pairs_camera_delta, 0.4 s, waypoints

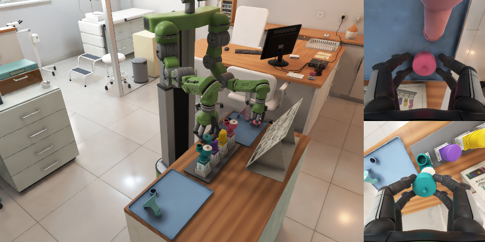R 111 77 1176, 1 84 55, 87 -28 42, 30, tips 19 -22 145, 18 24 146, -18 23 145, -18 -23 145. L 480 11 1679, 1 84 54, 59 -44 67, 55, tips 18 35 147, 18 -35 147, -18 -35 147, -18 35 147. Base. Camera 952, -1 -84 -55

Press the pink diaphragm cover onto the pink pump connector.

R: position x=+14 y=+10 z=+4 rotation rx=+0.0 ry=-14.0 rz=-9.1 grip=-15 thumb thumb_x=-2 thumb_y=+30 thumb_z=-14 index index_x=+8 index_y=-45 index_z=-27 middle middle_x=+8 middle_y=-44 middle_z=-26 ring ring_x=+8 ring_y=+44 ring_z=-26 | L: position x=+0 y=+0 z=+0 grip=-12 thumb thumb_x=+0 thumb_y=-7 thumb_z=+0 index index_x=+0 index_y=+6 index_z=+0 middle middle_x=+0 middle_y=+7 middle_z=+0 ring ring_x=+0 ring_y=-7 ring_z=+0 | base forward=+0 left=+0 turn_left=+0.0
